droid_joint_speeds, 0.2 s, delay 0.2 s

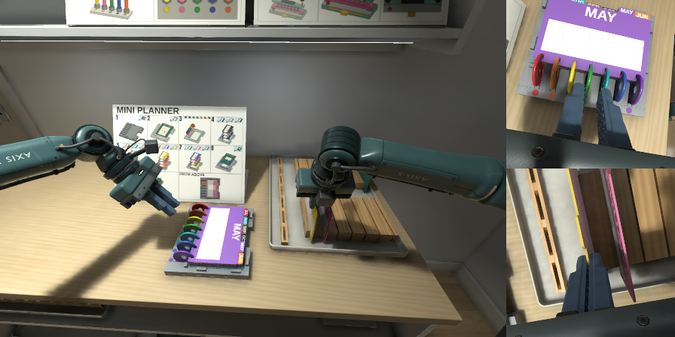R joints 82 48 -83 113 -114 88 74, 487 -201 113, 34 -7 -94, -17 -99 1, 1. L joints 94 46 -102 85 -52 65 -71, 505 145 119, -9 -59 -80, -99 17 -2, 15. Torso joints 346. Base. Head -6 35. Camera 117 -9 491, 81 -9 -57, -11 -99 0

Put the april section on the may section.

[-0.01, 0.11, 0.39, 0.15, 0.42, -0.26, 0.17, 1.00, 0.00, 0.00, 0.00, 0.00, 0.00, 0.00, 0.00, 0.86, -0.001, 0.000, 0.000, 0.00, 0.00, 0.00]
